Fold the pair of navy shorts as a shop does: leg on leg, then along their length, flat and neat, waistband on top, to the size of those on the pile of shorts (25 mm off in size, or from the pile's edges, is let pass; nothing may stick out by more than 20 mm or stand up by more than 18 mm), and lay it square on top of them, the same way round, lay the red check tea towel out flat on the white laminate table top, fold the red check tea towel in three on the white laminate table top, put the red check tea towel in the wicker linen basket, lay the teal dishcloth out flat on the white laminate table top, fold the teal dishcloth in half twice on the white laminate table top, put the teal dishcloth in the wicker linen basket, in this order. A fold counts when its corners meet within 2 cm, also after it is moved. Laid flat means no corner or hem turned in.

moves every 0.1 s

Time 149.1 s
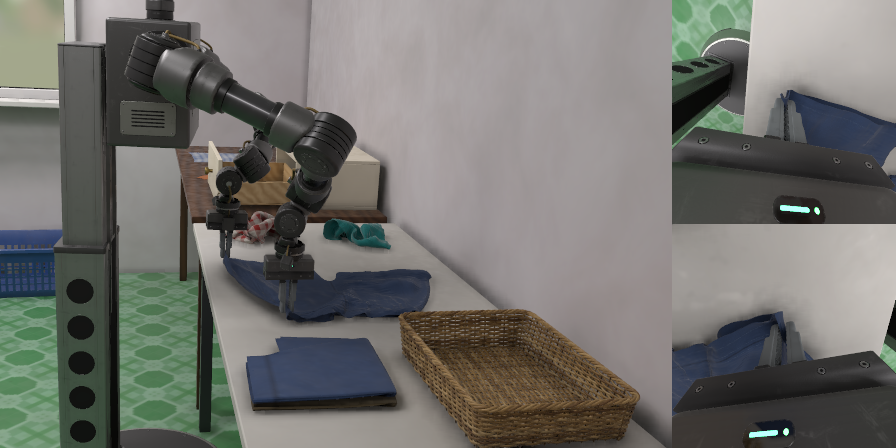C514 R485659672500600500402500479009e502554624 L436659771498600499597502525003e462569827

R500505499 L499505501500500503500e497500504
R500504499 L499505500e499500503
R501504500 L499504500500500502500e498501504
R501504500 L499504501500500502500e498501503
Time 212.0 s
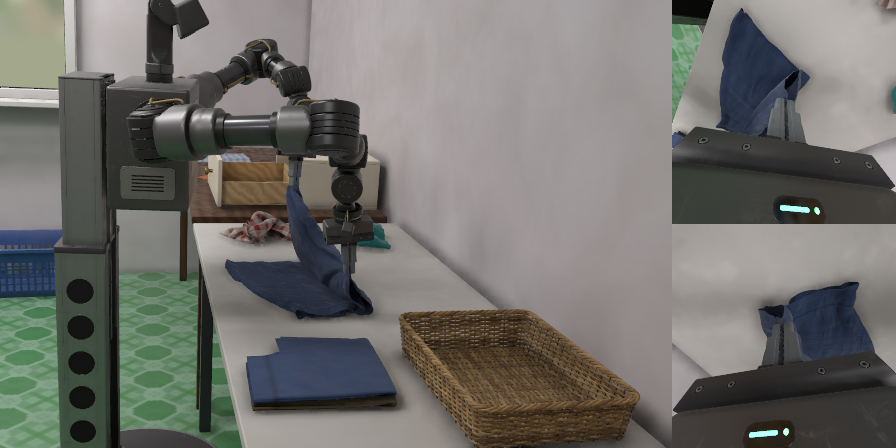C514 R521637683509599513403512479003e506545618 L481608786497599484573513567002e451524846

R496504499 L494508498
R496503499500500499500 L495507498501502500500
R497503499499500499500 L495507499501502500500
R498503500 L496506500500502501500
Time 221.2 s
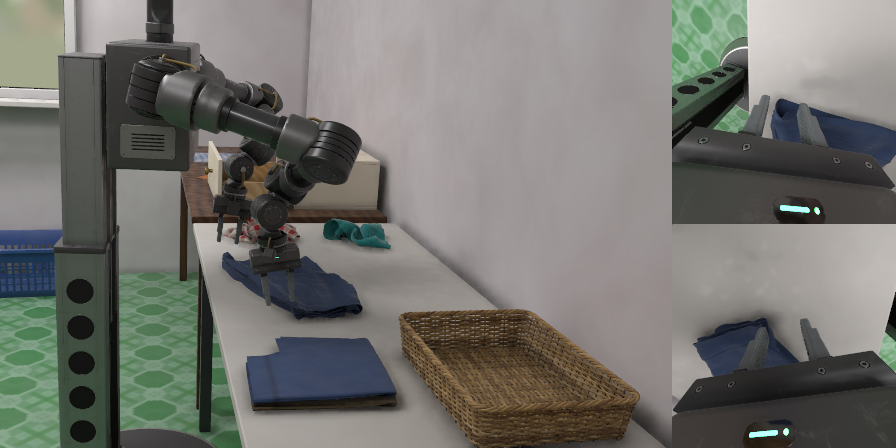C514 R482653673515599503403516479045e506558628 L437652786489599490598513516044e451558849

R503478489499500503500 L517483504500506501500
R503477489499500503504 L518483504500506501504
R503476489499500503500 L520483504500505501500
R503477489499500503500 L519483504500505501500
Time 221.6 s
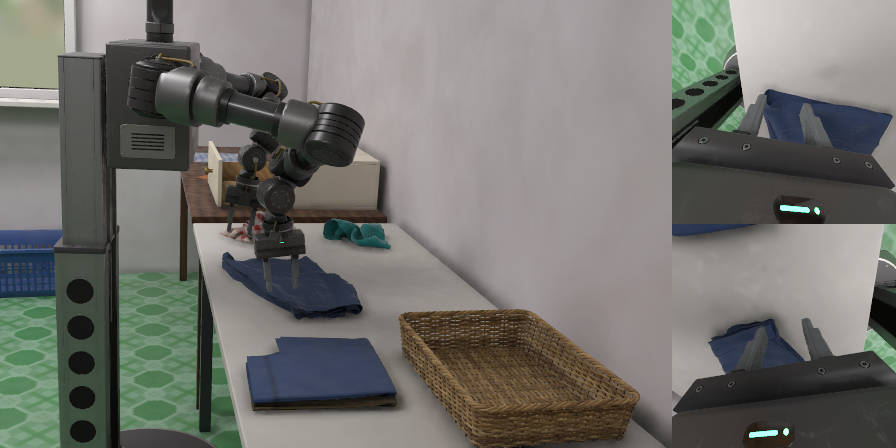C514 R483643668511599502403511479049e507548623 L444644787487599490599514508048e455549849

R503480490 L516485503500504501500
R503483492500500502500 L514487503500504500500
R502490495 L509493502500502500500
R500496498 L503498501500501500503
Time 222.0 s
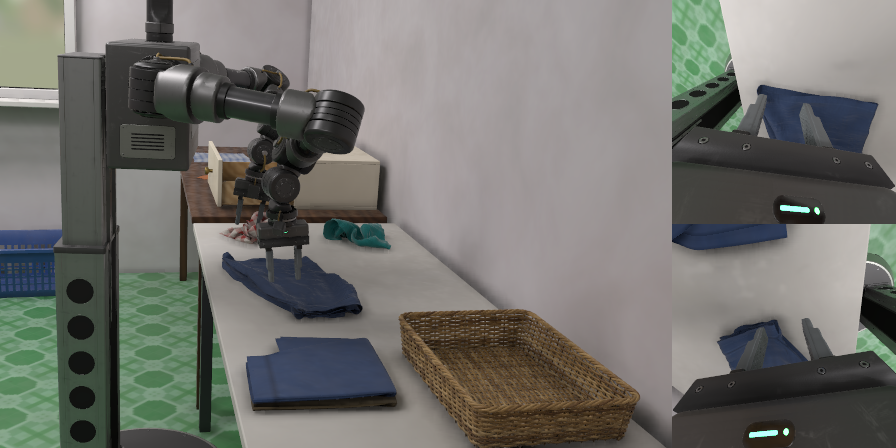C514 R484638665509600502403509479049e506542617 L449640788486599491599515503048e456544849

L500500500
hold
hold
hold
B500500505
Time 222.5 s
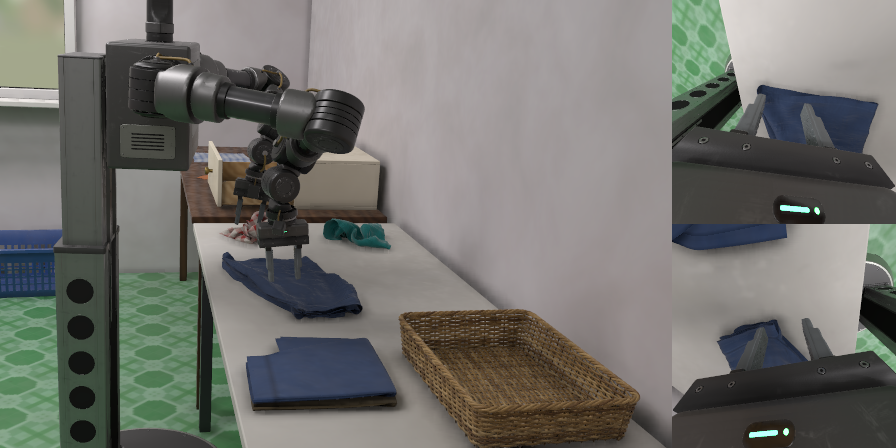C514 R484637665509600502403509479049e506541617 L449640788486599491599515503051e456544849

B500500519
R500500501 B500500538
B500500551
L498500502500499500500 B500500555
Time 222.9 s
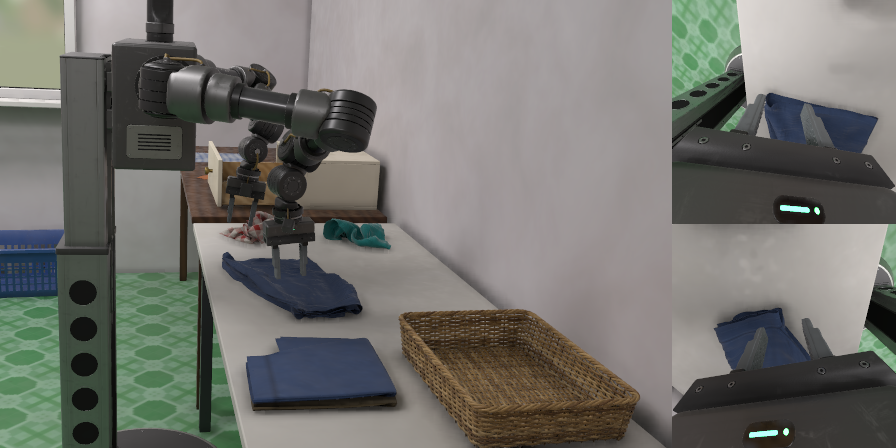C514 R487638672508600503405509472049e514541629 L443640792486599490598515510051e442544855

B500500547
B500500531
hold
L502500498
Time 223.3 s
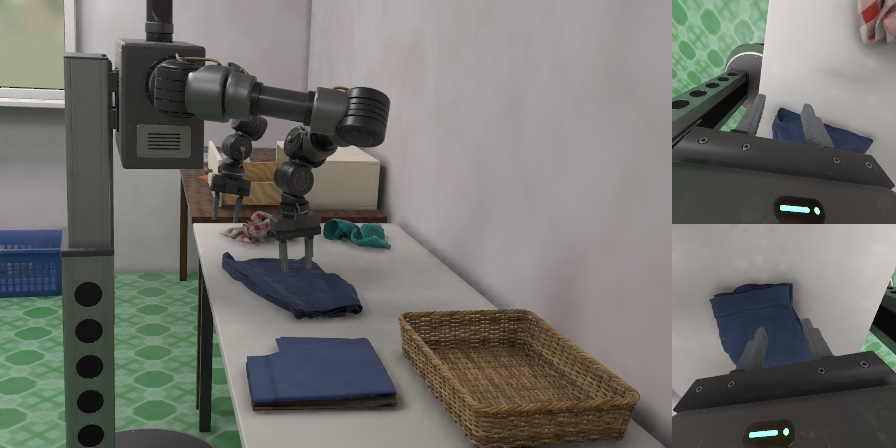C514 R490637685508600503409509460049e521541642 L431640799488599488596515523051e427544859

hold
hold
hold
hold
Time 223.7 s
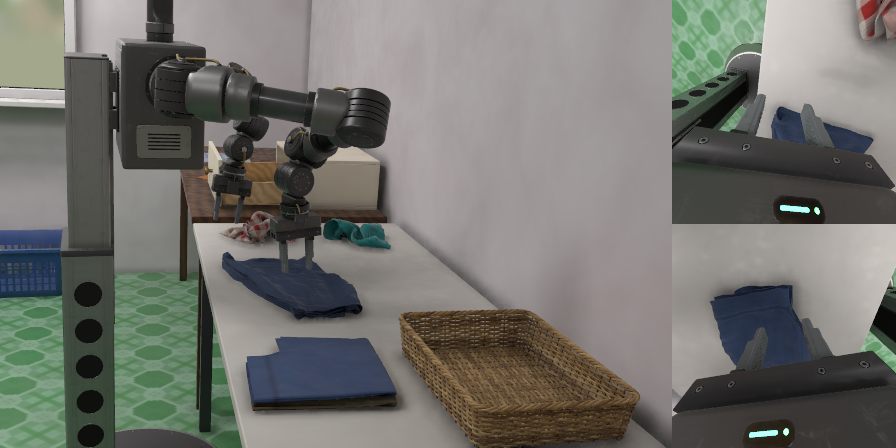C514 R490638684508600504409509461049e521541641 L432640798488599488596515523051e428544859

R500500499
hold
hold
hold
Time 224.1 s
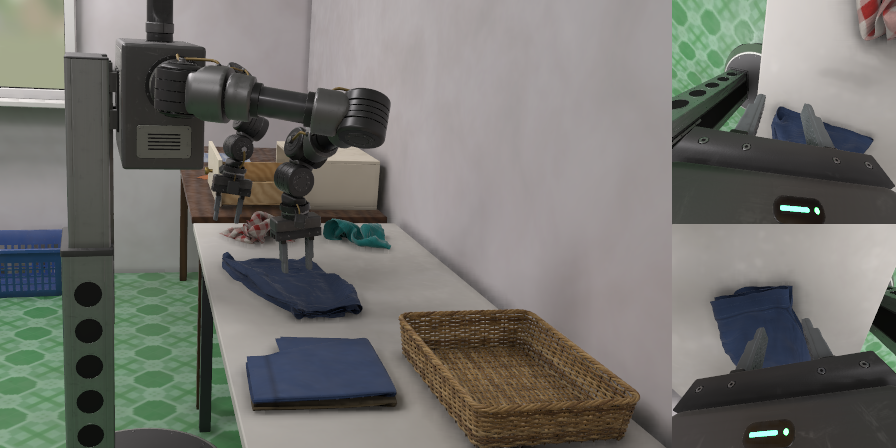C514 R490638684508600504409509461049e521541641 L432640798488599488596515523051e428544859

R503500507500496500504 L505500492500505499503
R506500513499492501508 L511500484501510498506
R508500517499490501500 L516500480501513498500
R509501518499489501504 L517501479501513498505
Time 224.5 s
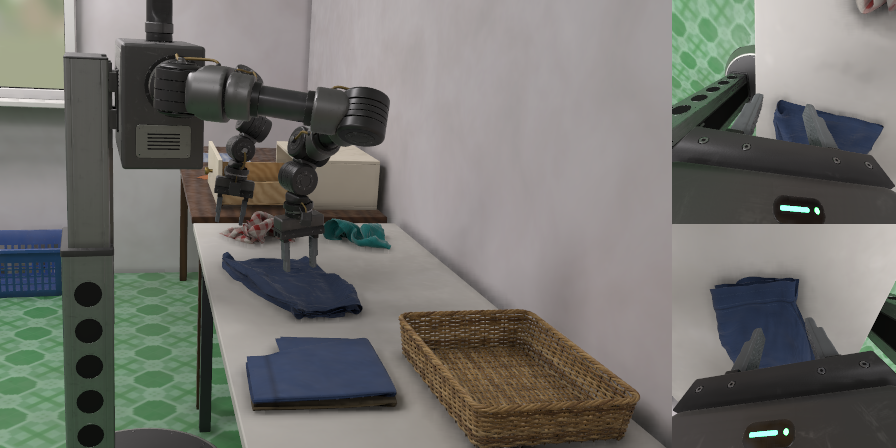C514 R492638688507600503413508452057e521541644 L436640793489599491599512511057e437545854

R508501519499489501500 L516501478501514497500
R508501520499488501505 L515501477501515497504
R508501521499487501500 L515501477501516497500
R508501521499487501505 L516501477501516497504
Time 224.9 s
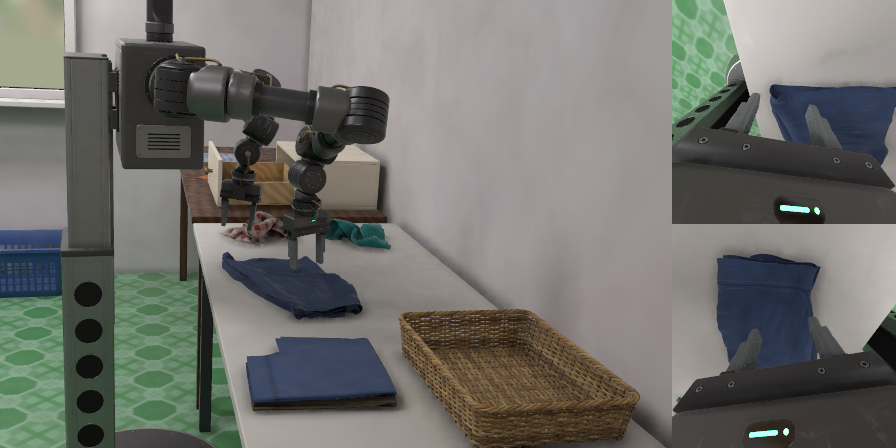C514 R496638697505600503423505437066e521541650 L443641783491599494599508489065e452547842

R507502522499487502500 L517501477501516497500e530500469
R507502524499487502504 L516502477501517496504e528500469
R507502525499486501500 L515502476501517496500
R506502524499486501505 L514502476501517497505
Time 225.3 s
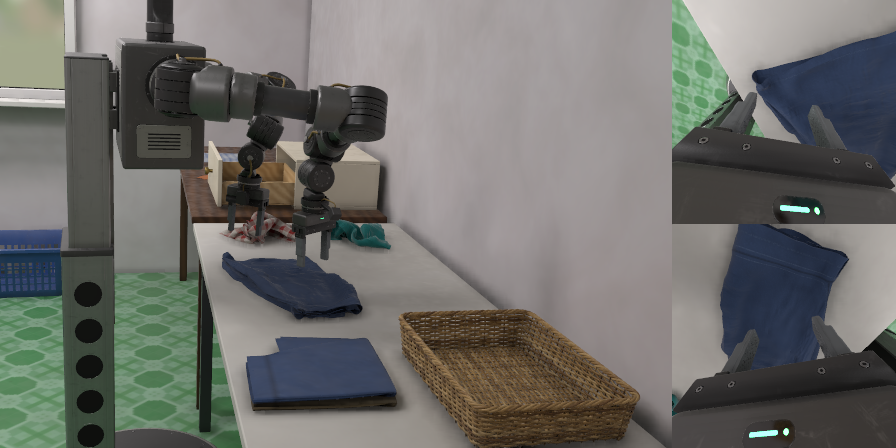C514 R499639707502600501437502423075e521541658 L450641773495600498594504465073e464548829

R505502524499486501500 L513502476501518497500
R505503524499486501500 L511503477501518497500
R505504525499486500500 L510503478501517497500
R504504526500485500500e495498524 L509503477501518497500
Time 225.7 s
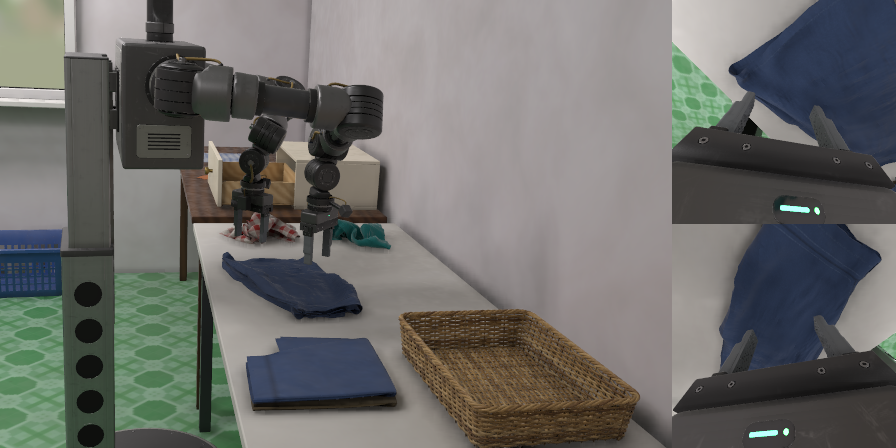C514 R501640717500600500454500411080e519541668 L454643763499600500581501442078e471549816

R504505526500485500500 L508503478500518498500
R504506525500486500500 L507504479500518500503
R503507525500486500500 L507506480500518500500
R503508525501486500500 L507507480500518500500
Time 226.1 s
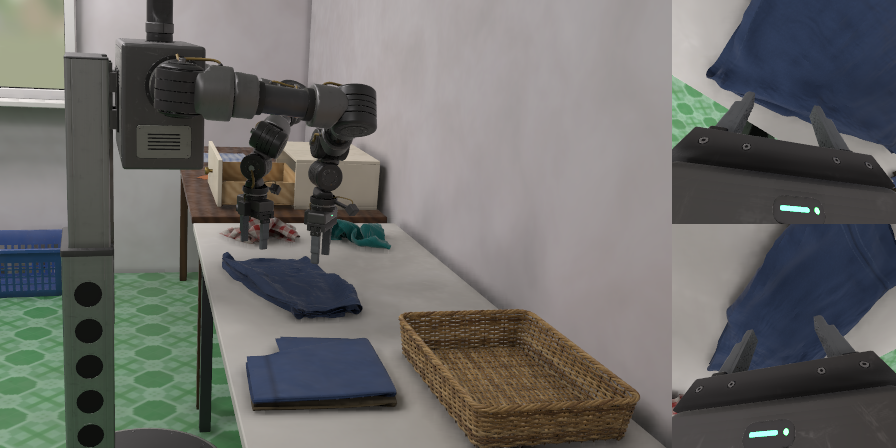C514 R503643728500600500474499403080e517542678 L458645754500600501563500422081e475551806

R502509524501487500500 L506507481500517500500
R501509524500487499500 L505507482500516500500
R501509524500487499500 L505508483500515500500
R501509524500488500500 L504508484500515500500
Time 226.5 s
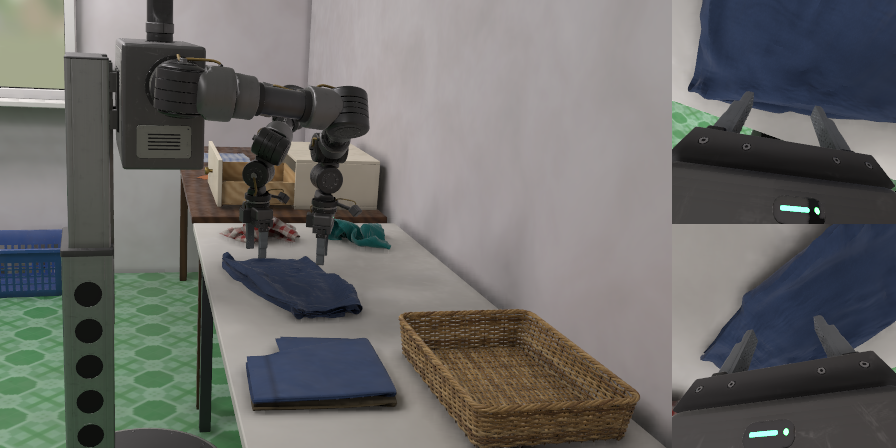C514 R504647739500600500494500400080e513544688 L460648746500600501542501409081e477554798

R501509521500489500500 L504508486500515500500e503504484
R500508521501489500500 L504508487500514500500e503502486
R499508519501490500500 L503507488500513500500
R499508517500491500500 L502506489499512500500
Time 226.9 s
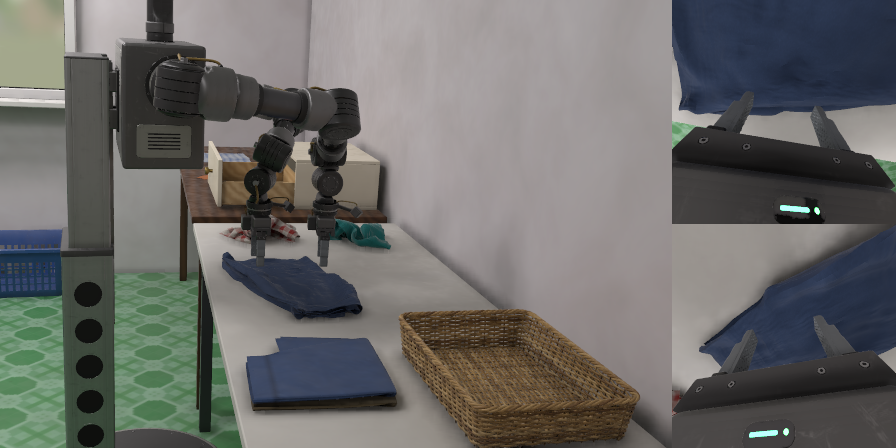C514 R504651747500600500510500401080e508547697 L461651740500600501522501403081e478556792

R500505511500494500500 L502504493499507500500
hold
L500500500
hold
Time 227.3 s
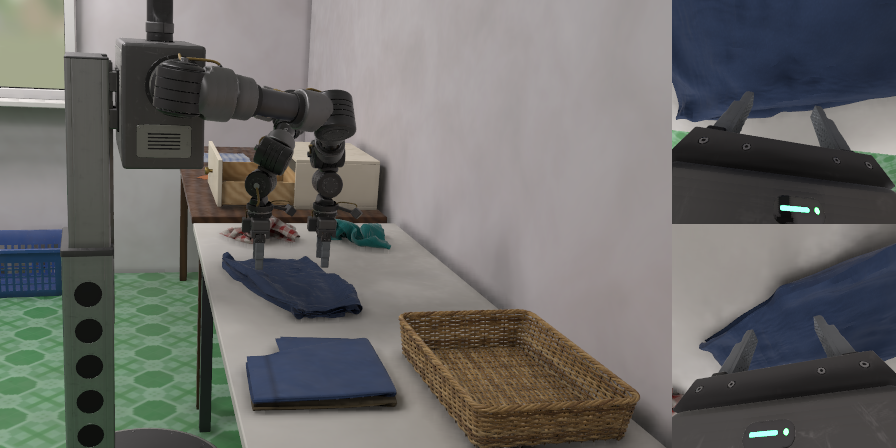C514 R504652750500600500516500401080e506548700 L462652738500600500516500401081e478557790

hold
hold
R499502500 L500502500
R500504500 L500504500
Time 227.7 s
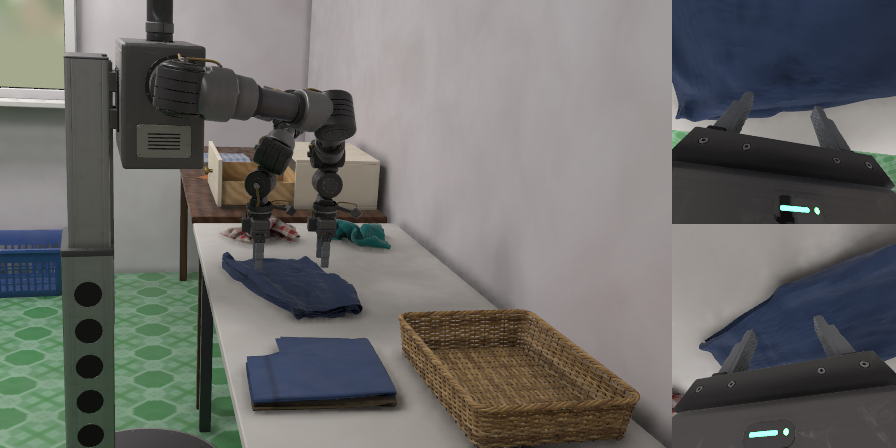C514 R504652750500600500515500401080e506548700 L462652738500600500516500401081e478557791

R500507500 L500507500
R500510500 L501510500
R499512500500500499500 L501512500500501499500
R500513500 L501512500
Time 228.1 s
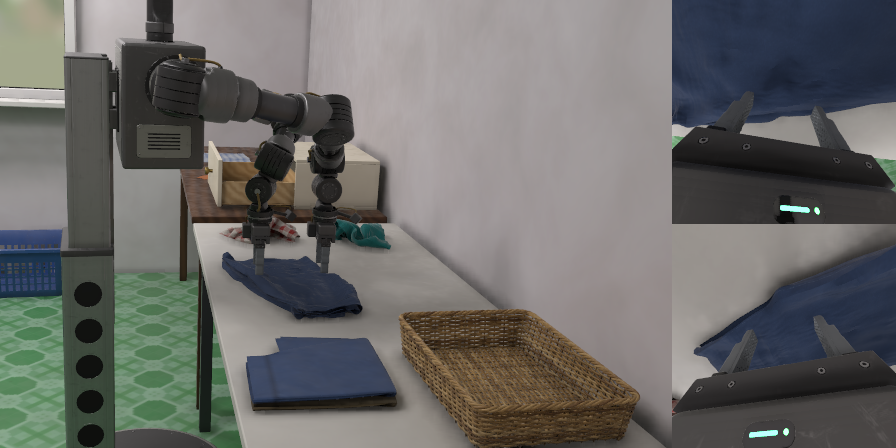C514 R504656750500600500515500401080e505551700 L462656738500600500516500401081e477560791

R500513500 L500513500
R500514500e496516500 L500514500
R500512500e497515499 L501512500
R500511499 L501510500500500500497
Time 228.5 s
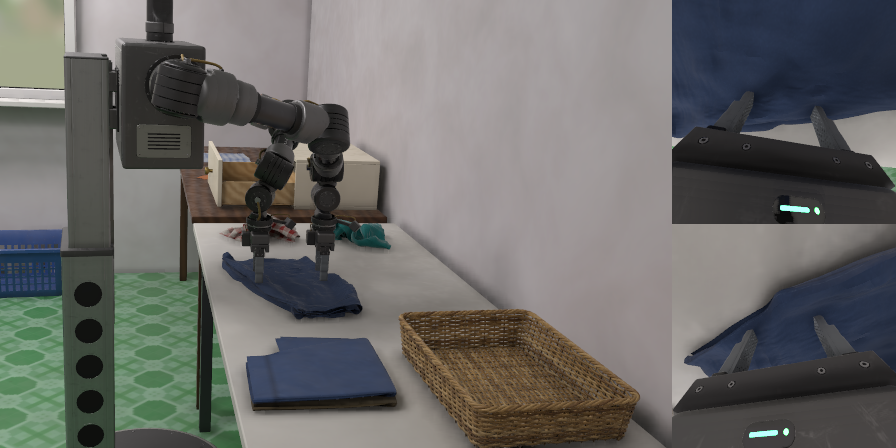C514 R504662750500600500515500401080e503556701 L462662738501600500515500401081e476564791

R500508500 L501508500
R499506500 L500506500
hold
Re499505500 L500503500
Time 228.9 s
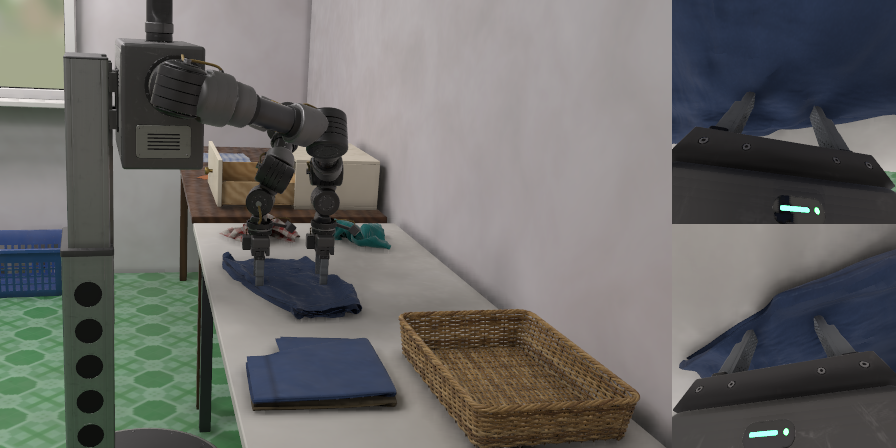C514 R504664750501600500515500401080e503558701 L463664738501600500515500401078e476566791

hold
hold
L500503500500500500503
hold
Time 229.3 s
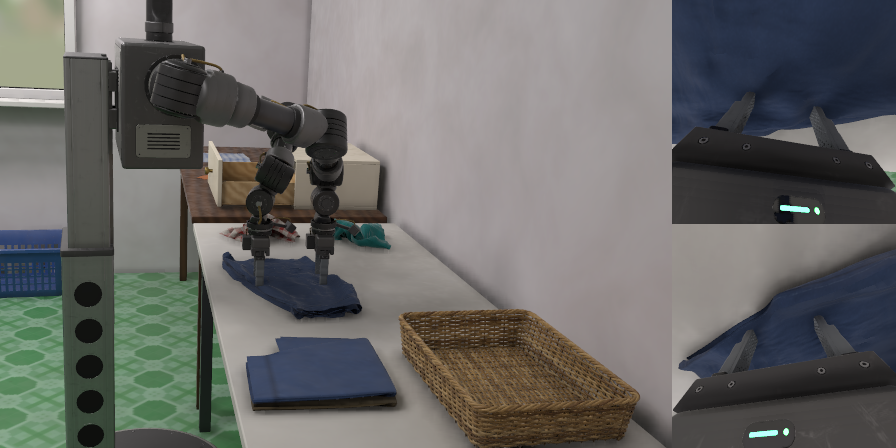C514 R504664750501600500515500401080e503559700 L463664738501600500515500401078e475566791

hold
R500502500500500500491 L500502500501500501491
hold
L500503500500500500500
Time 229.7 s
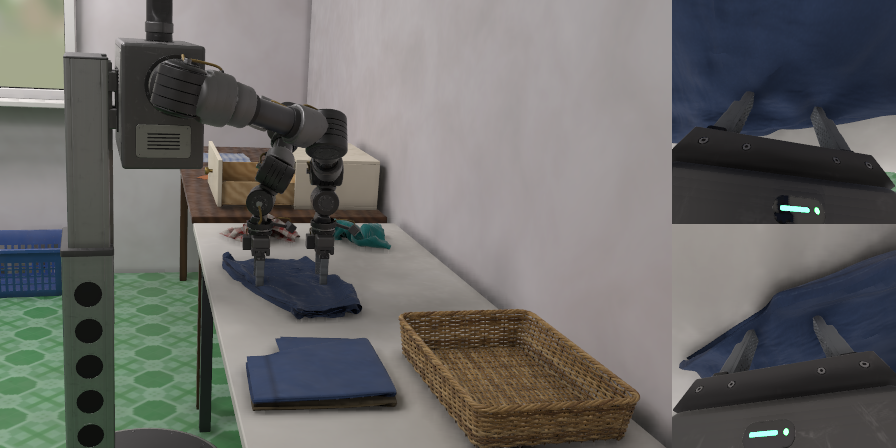C514 R504664750501600500515500401072e503559700 L463664738500600500515500401079e476565790

hold
R500502500500500501503 L499502501500500500503
hold
R500502500500500500496 L500503501501500501496
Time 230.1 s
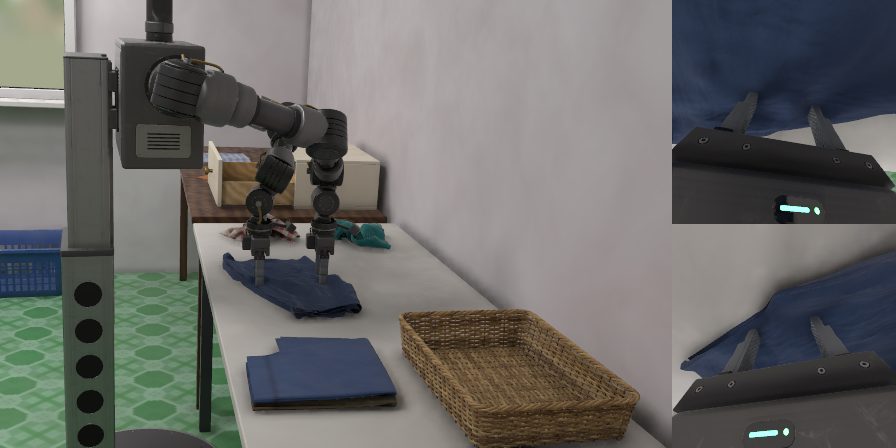C514 R504664750500600500515500401071e503559700 L463664738501600500515500401074e475566791

hold
L500502500500500500500
hold
R500502500500500501493 L499503501500500500493
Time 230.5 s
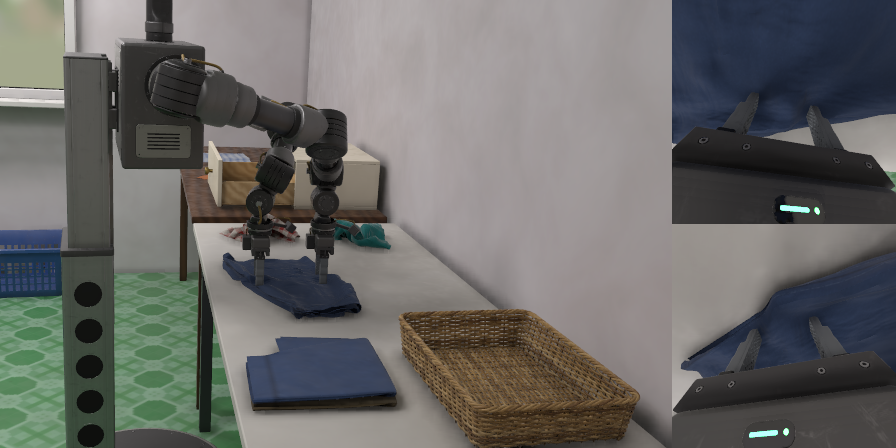C514 R504664750501600500515500401068e503559700 L463664738501600500515500401068e475566791

hold
hold
hold
R500502500500500500495 L500503500501500501494
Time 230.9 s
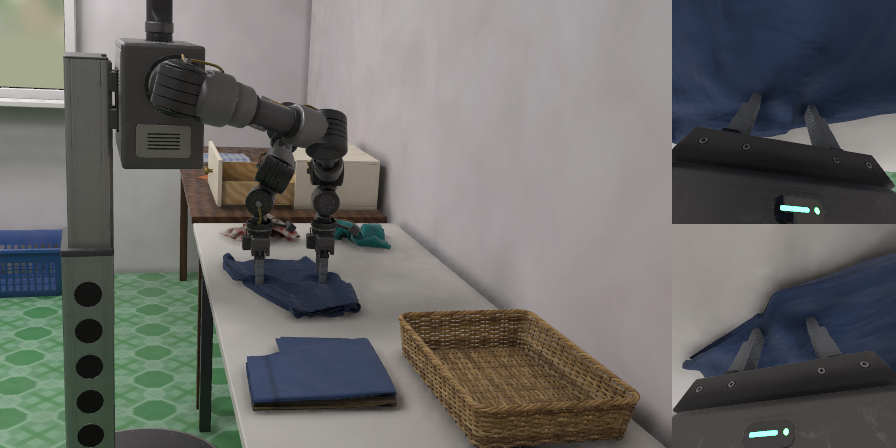C514 R504664750500600500515500401057e503559700 L463664738501600500515500401057e475566791

hold
hold
hold
R500502500500500500493 L499503501500500500494
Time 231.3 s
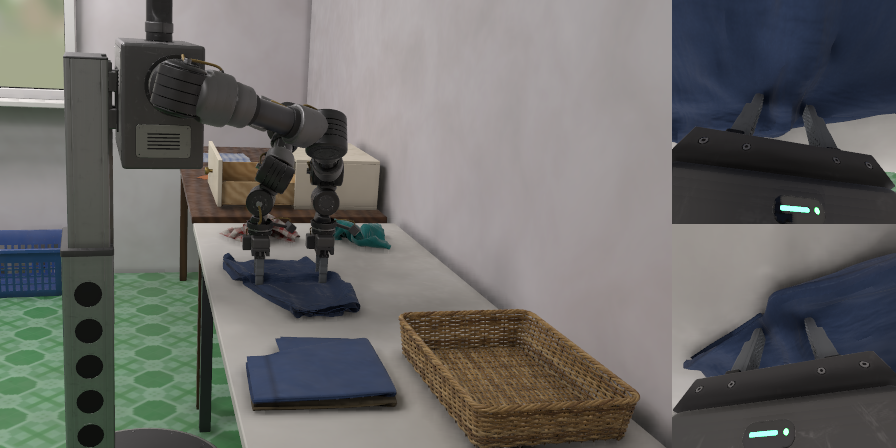C514 R504664750500600500515500401051e503559700 L463664738501600500515500401051e476566790

hold
hold
hold
R500502499500500500495 L500503501500500501494
hold
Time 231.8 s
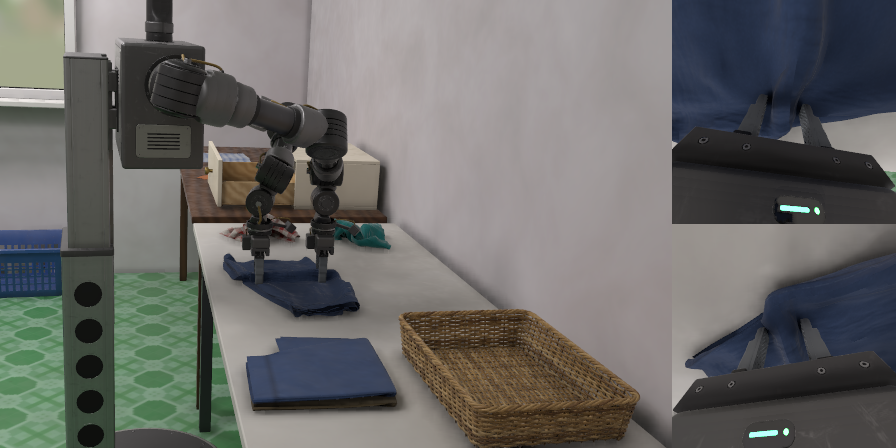C514 R504664750501600500515500401046e503559700 L463664738501600500515500401046e475566791

hold
hold
R500502500499500500494 L500503500501500500494
hold
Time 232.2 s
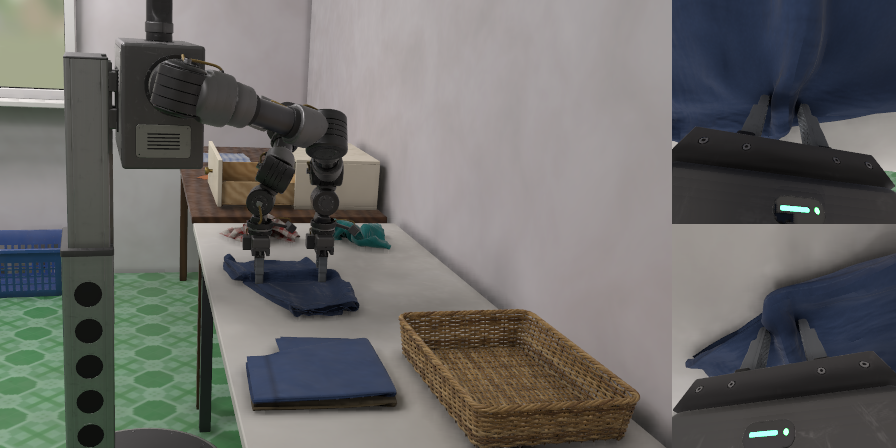C514 R504664750501600500515500401040e502559701 L463664738501600500515500401040e475566791

L499503501
hold
R500502500500500501494 L500503501500500500493
hold
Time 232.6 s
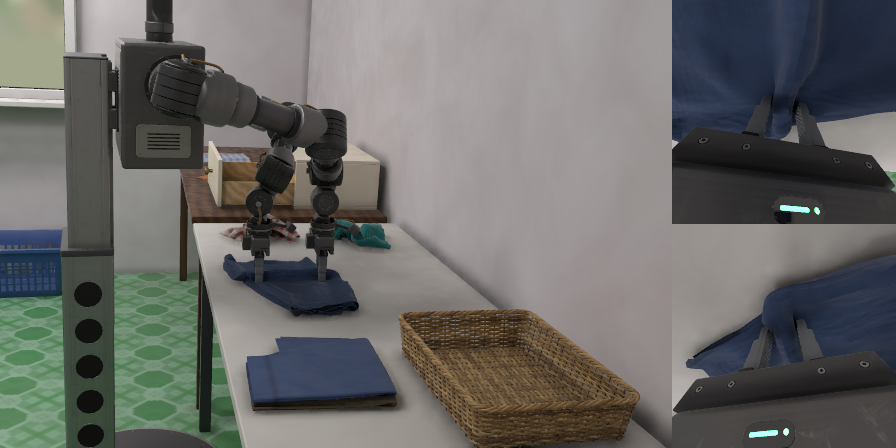C514 R504664750501600500515500401035e502559701 L463664738501600500515500401034e476566790

R500503500500500500500
L499503501
R500502499500500500493 L499503501501500501494
hold
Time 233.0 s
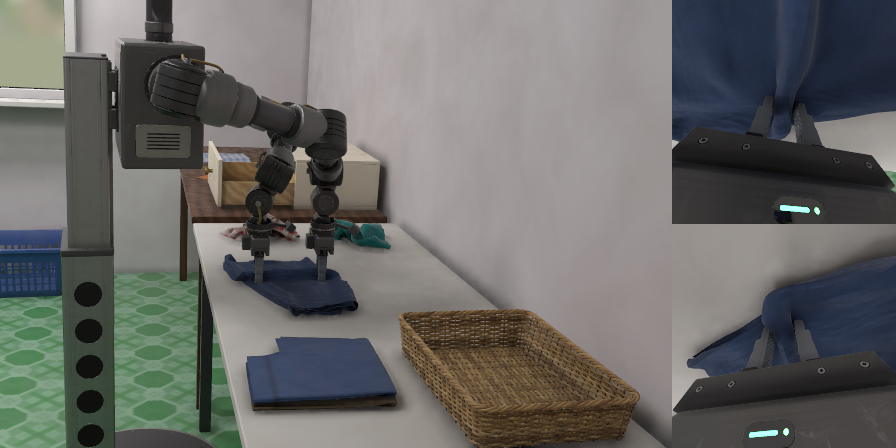C514 R504664750501600500515500401029e502559701 L463664738501600500515500401030e476566790

hold
hold
R501502500500500500495 L500503501500500500494
hold
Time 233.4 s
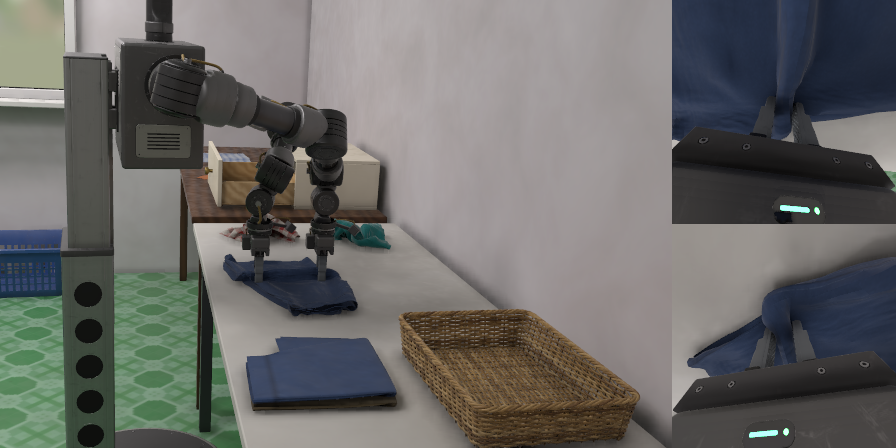C514 R504664750501600500515500401024e502559700 L463664738501600500515500401024e476566790

hold
hold
R500502500500500500493 L500503501500500501493
hold
hold
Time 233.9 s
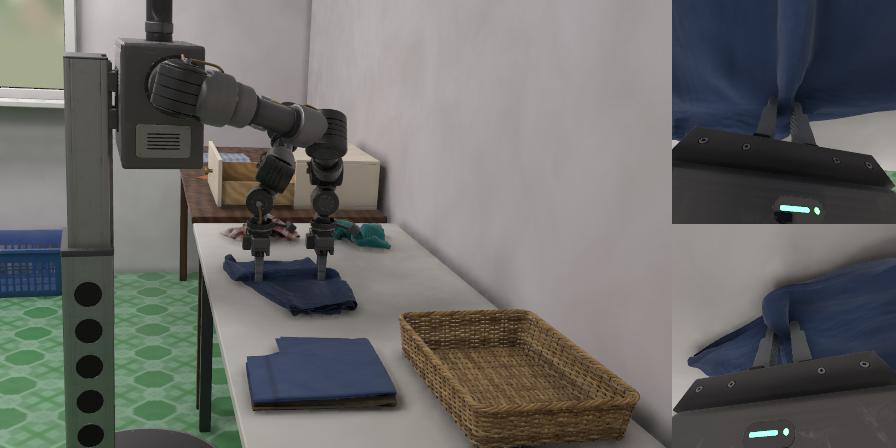C514 R504664750501600500515500401018e502559700 L463664738501600500515500401019e475566791

hold
R501502500500500500493 L500503501501500500492
hold
hold
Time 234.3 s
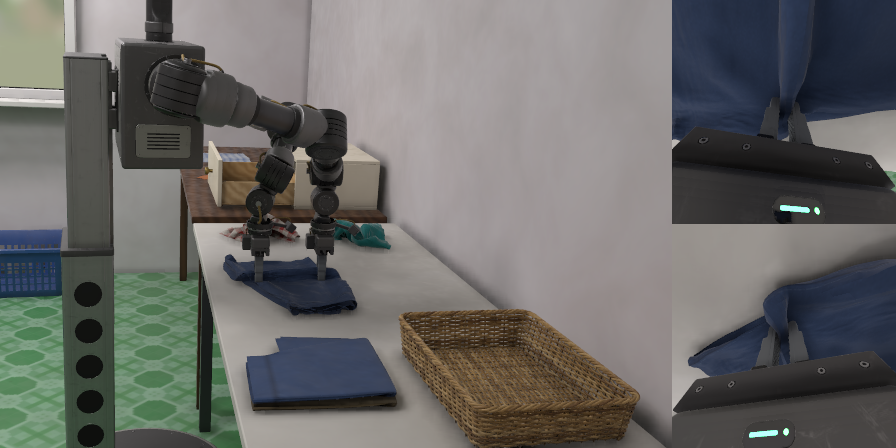C514 R504664750501600500515500401014e502559700 L463664738501600500515500401014e476565790

hold
R500502500500500500494 L500503501500499501494
hold
Re500505498 L500503500500500500496
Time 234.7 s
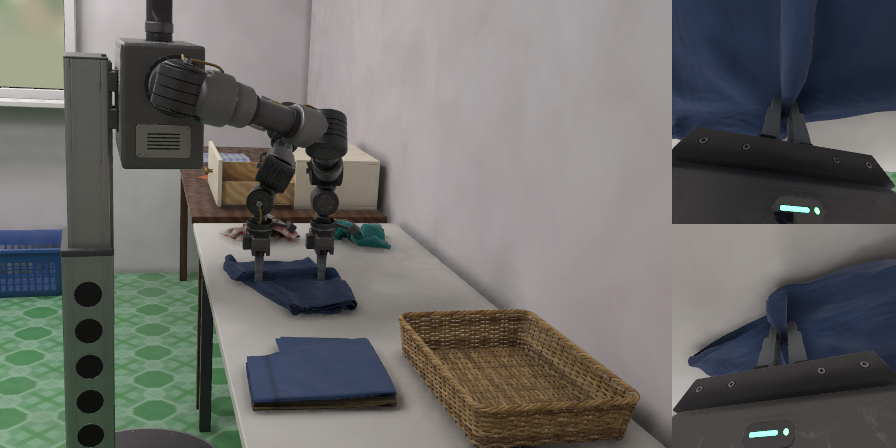C514 R504664750501600500516500401011e503559700 L463664738500600500516500401010e476565790

hold
R501502500500500501495 L500503500500500500496
hold
R501502500500500500497
hold
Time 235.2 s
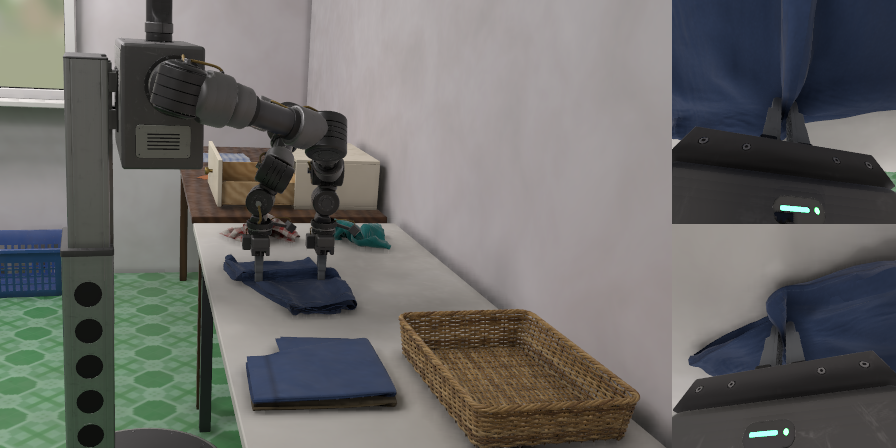C514 R504664750500600500516500401007e503560700 L463664738501600500515500401009e476566790

R501502500500500500497
R501501501 L500502500
R500499501 L500499500
R500495500 L500496500
R501492500 L499493500
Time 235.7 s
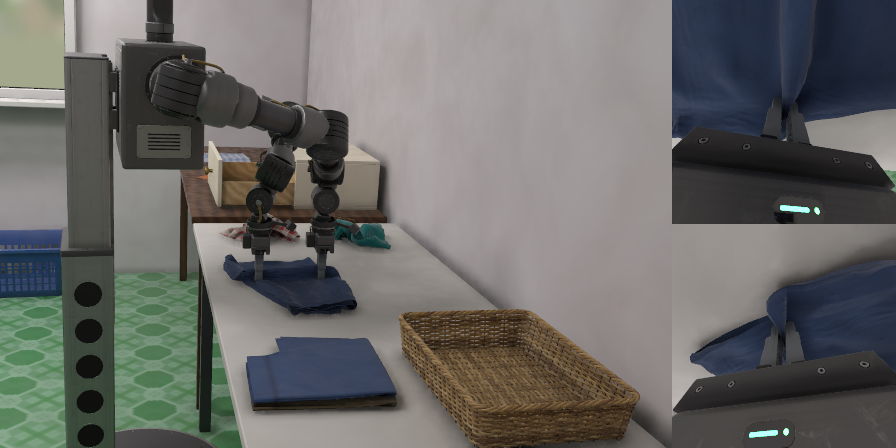C514 R504662750500600500516500401007e503559700 L463663738501600500516500401009e476565791

R501489500 L499489500
R500487500 L500487499
R500485500 L500486499
R499485500 L499485500
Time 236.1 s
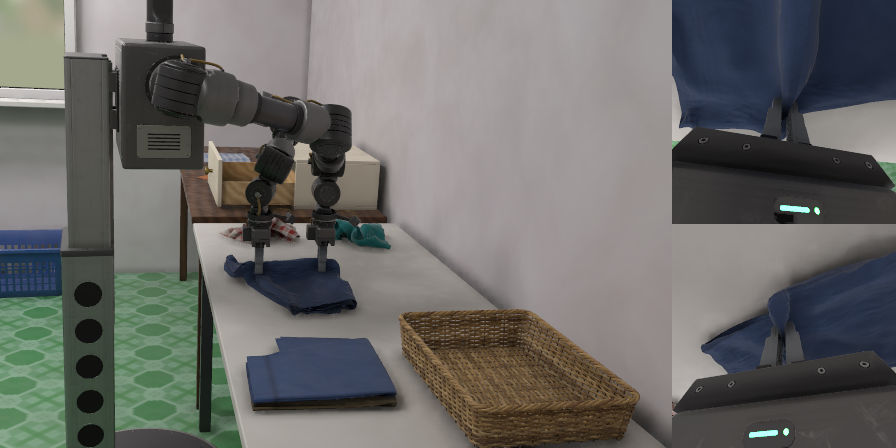C514 R504657750500600500516500401007e505556699 L463657738501600500515500401009e477561791

R500484500 L500484500
R500484500 L500484500
R500484500 L500484500e504485498
R500485500 L499485500e504485498
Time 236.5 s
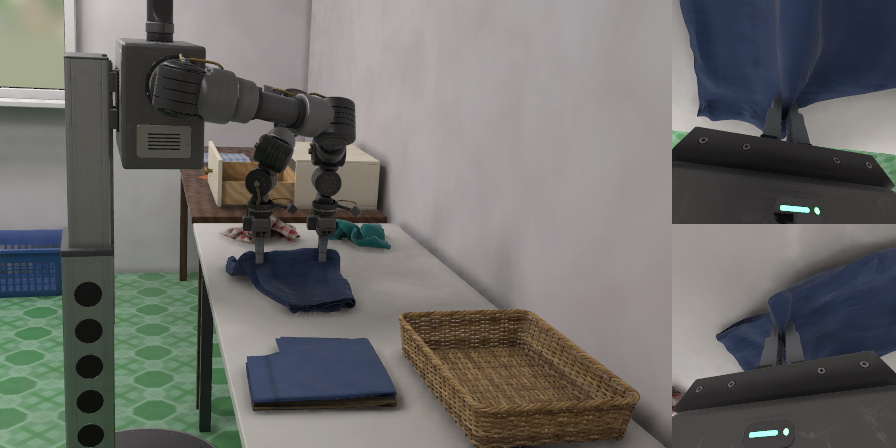C514 R504650750500600500516500401007e507551698 L463650738501600500515500401009e479556791

R500487500 L499487500
R500488500 L500488500
R500490500 L500490500
R499493500 L500493500
